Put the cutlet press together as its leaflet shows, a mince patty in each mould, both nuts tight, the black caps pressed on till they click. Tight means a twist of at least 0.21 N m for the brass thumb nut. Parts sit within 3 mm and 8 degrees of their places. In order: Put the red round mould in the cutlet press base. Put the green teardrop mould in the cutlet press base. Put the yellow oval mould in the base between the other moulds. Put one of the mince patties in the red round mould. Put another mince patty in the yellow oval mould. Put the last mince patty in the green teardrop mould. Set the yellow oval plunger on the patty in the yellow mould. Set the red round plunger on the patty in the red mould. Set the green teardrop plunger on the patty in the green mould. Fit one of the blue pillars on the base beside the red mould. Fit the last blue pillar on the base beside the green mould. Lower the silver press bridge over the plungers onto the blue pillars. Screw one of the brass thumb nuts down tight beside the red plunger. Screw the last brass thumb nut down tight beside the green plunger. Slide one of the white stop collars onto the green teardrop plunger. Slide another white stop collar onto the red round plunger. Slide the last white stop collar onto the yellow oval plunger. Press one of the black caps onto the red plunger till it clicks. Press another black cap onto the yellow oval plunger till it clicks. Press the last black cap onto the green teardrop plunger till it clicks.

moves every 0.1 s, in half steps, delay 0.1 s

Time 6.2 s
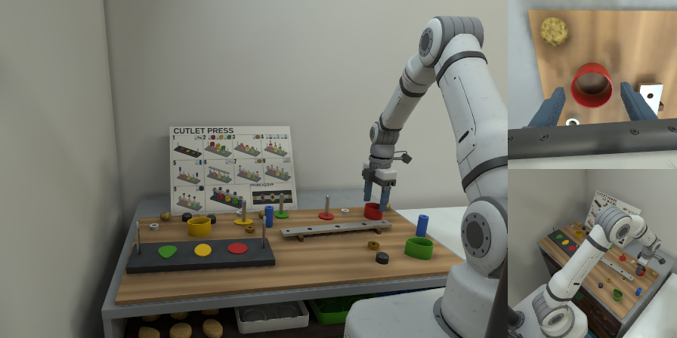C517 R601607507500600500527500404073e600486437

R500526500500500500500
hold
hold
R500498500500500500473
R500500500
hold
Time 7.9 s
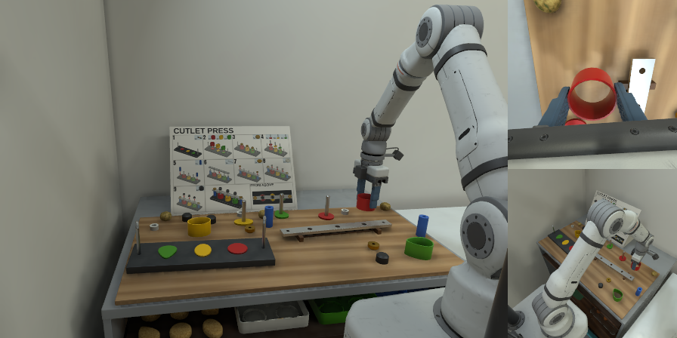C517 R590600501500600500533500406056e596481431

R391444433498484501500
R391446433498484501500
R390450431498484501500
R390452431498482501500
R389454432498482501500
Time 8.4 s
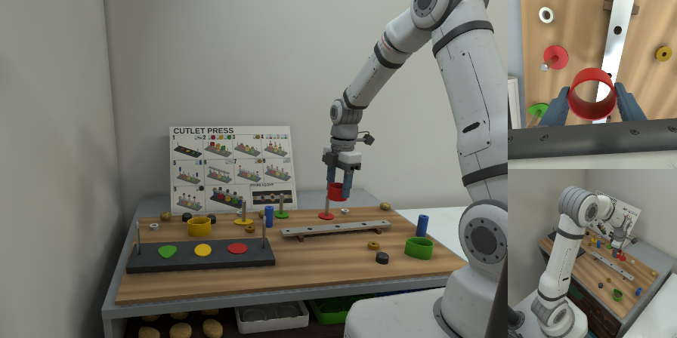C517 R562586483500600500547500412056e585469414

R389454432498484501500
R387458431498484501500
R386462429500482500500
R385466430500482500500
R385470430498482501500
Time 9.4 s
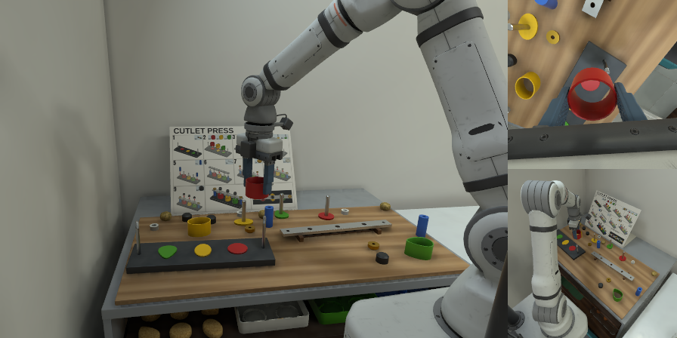C517 R501575445500600500573500431056e563467394

R452598474498494501500
R480590490
R493566498
R500536500
hold
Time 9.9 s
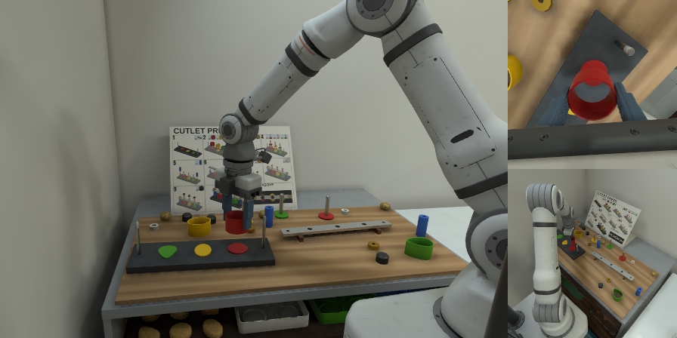C517 R494593441500600499574500433056e553474399

hold
hold
hold
R500520500500498500500
R502542499
R500552497
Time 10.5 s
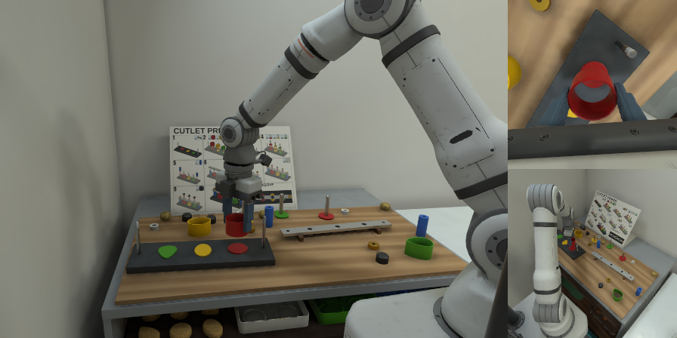C517 R495595441500600500575500434056e552475399

R500544497503500500500
R502532499
R502522499
hold
R500504500
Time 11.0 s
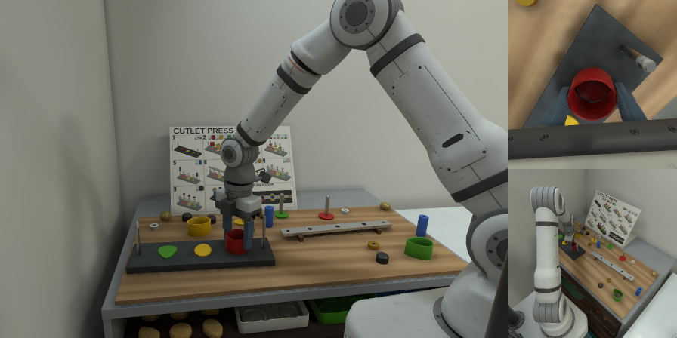C517 R495606441500600501575500434056e547479402

hold
hold
R500502500500500500513
hold
hold
hold
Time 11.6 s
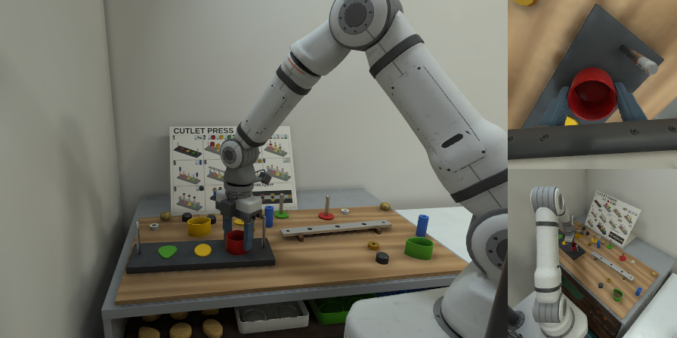C517 R495606441500600500575500434061e547479402

hold
hold
R500490500
R500470500
R503442500
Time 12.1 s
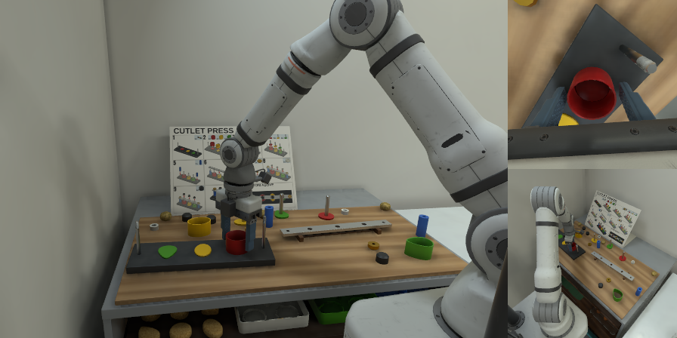C517 R495605441500600500575500434069e547479402

R507414499
R528404501500506500500
R564410503500516500500
R596432506499522498500
R616460508499526498500
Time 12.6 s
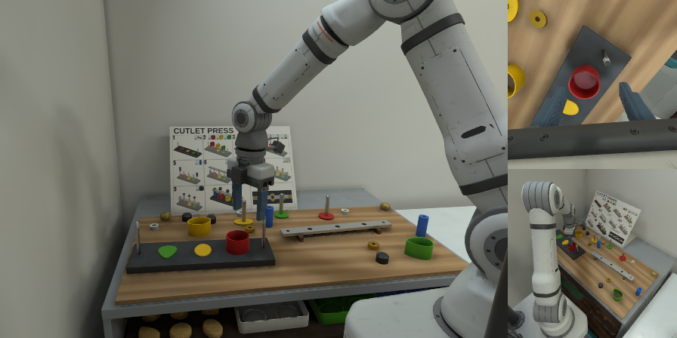C517 R507582442500600501569501427069e564466394

R626484508499530498500
R629500508500532500500
R629508508500530500500
R629514508499530498500
R629516508500530497500
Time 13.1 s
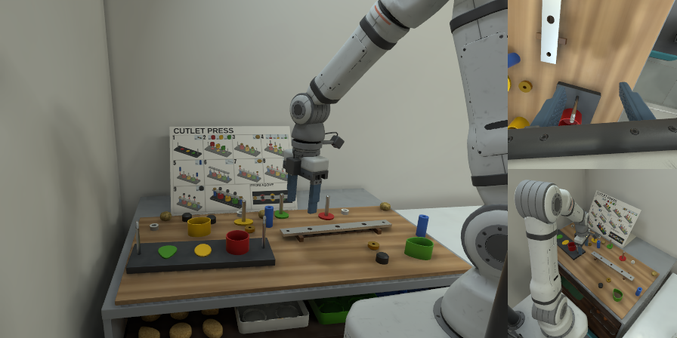C517 R539581444499600500547500412069e582460388

R630520510502530499500
R629522508502530499500
R629526508499530498500
R629528508500530497500
R629530508500530497500
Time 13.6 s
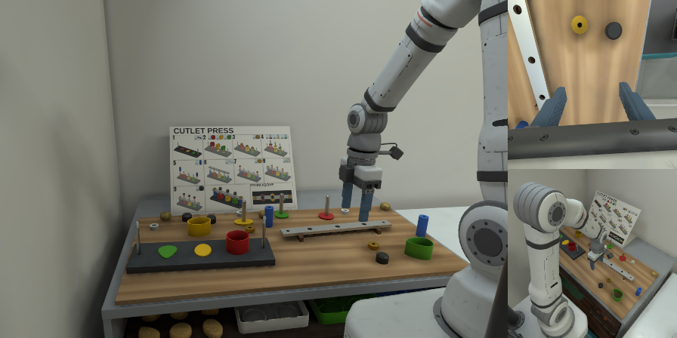C517 R573587447499600500522500402069e592458387

R629530508500530497500
R627532510500530497500
R621534509500528497500
R613536508502526499500
R595534507502522499500
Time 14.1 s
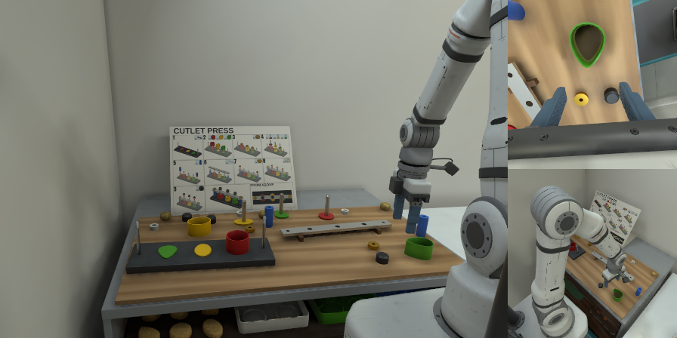C517 R601594449499600500498500400069e599459392

R565532505499514498500
R537524504499508498500
R515514503
hold
hold
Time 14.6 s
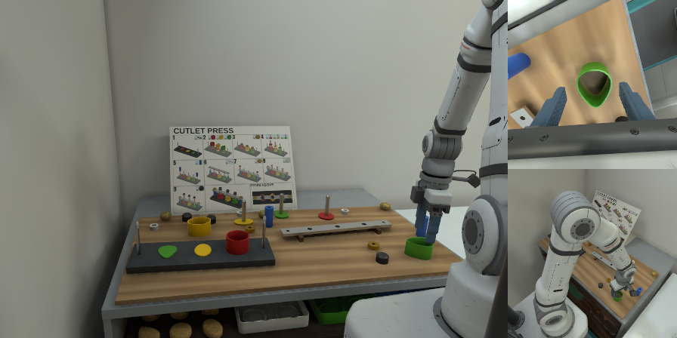C517 R613600450499600500488500401069e605462400

hold
R500524497500502497500
R499546496
R499552498500502500500
R500544500500502500471
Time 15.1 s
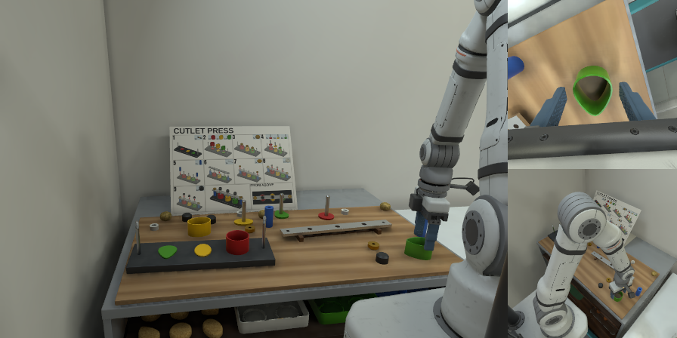C517 R613606449501600500488500401069e606464404

R500526497
R499512498
R500502500
hold
hold
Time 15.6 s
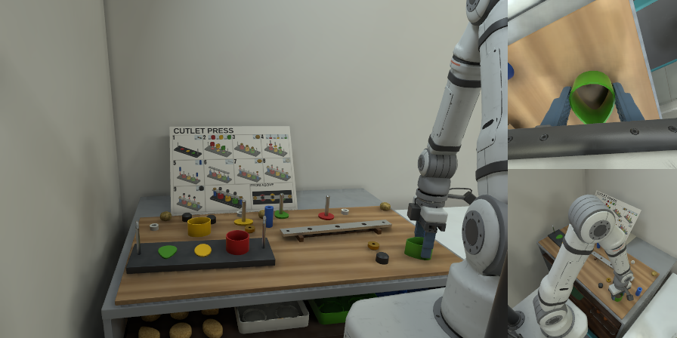C517 R613611449501600500487501401052e606467410

hold
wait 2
R497478500500498500500
R488456497500496500500
R452444494500484500500
R413446492500472500500
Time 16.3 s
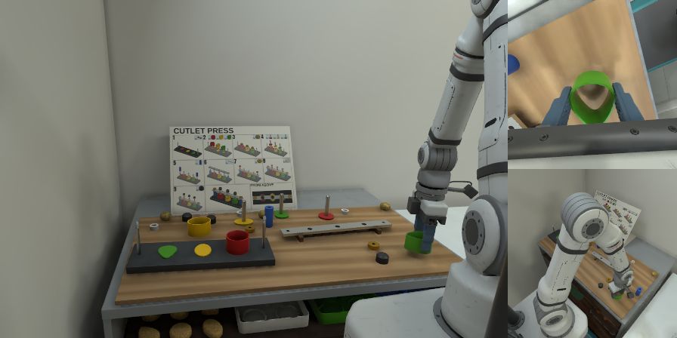C517 R611605449501600501489501401052e605464406

R384452494498462501500
R373458490498458501500
R367462490498456501500
R365464489500456503500
R365466489500456503500
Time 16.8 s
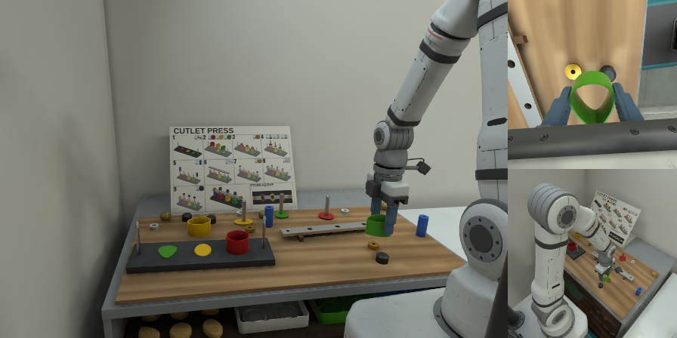C517 R580593446502600500525500403052e594459393

R366468491500456503500
R365470489498456501500
R363472490498454501500
R363472490498454501500
R363474490498454501500
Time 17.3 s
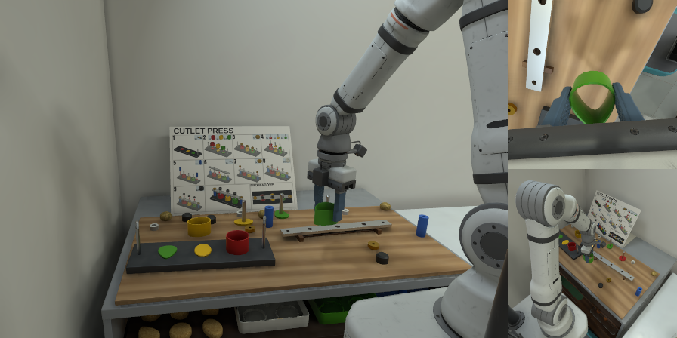C517 R546585444502600501561500421052e584460389

R362476489498454501500
R362478489498456501500
R362480489498456501500
R363482490500454503500
R361484492500454503500
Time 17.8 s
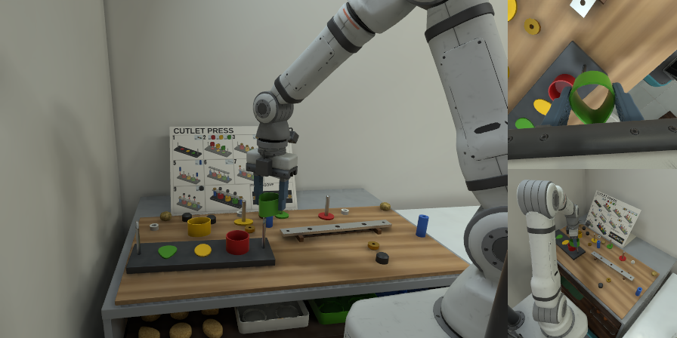C517 R510579441502600500587499451052e569464391

R360486490498454501500
R360492490498454501500
R360498490498454501500
R363510490500454500500
R367524490501456502500
